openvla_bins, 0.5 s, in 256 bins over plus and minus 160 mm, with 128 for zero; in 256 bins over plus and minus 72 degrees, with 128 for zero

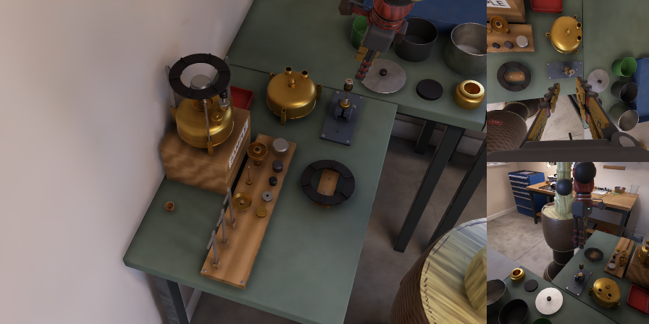R 269 -217 1273, -5 37 93, 32 -87 36, 36. Camera 1162, -2 -57 -82

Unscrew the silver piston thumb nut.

117 119 155 106 143 144 69
